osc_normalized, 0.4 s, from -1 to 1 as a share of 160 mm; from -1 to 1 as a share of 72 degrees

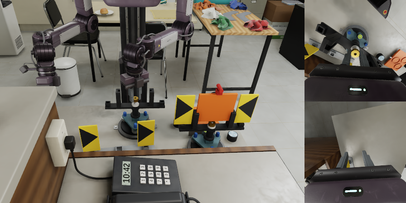R 376 -340 171, 34 0 -94, -94 1 -34, 44. L 334 3 168, -1 0 -100, -50 87 1, 25. Base. Camera 1193 -2 764, -81 7 -58, 7 100 3

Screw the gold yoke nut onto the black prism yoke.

[0.000, 0.000, 0.000, 0.000, 0.000, 0.000, 0.21, 0.001, -0.005, -0.023, 0.000, 0.000, 0.000, 0.99, 0.000, 0.000, 0.000]
